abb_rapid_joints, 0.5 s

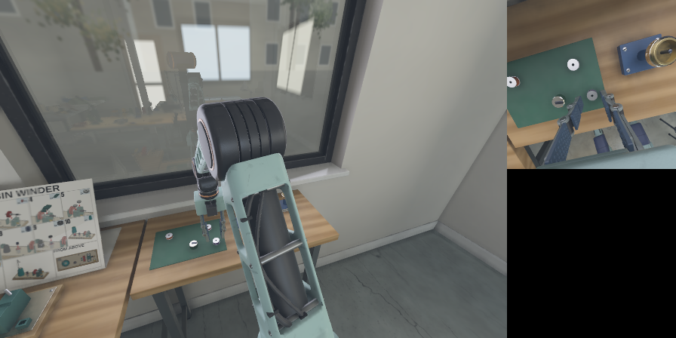R joints -7 26 -5 101 3 53 7, 514 20 50, -1 0 -100, -12 -99 0, 41. Torso joints 228. Base. Camera 3 97 592, 80 -37 -48, -42 -91 0
MoveAbsJ [-6.6,25.6,-5.4,101.4,2.9,53.4,6.8], vmax, fine, tool0;
g_MoveTo 41.4;
Set_torso [228.2];
Set_base [0.0,0.0,0.0];

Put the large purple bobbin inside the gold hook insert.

MoveAbsJ [-6.4,26.7,-5.3,102.4,3.0,51.3,6.6], vmax, fine, tool0;
Set_base [-0.1,0.1,0.0];
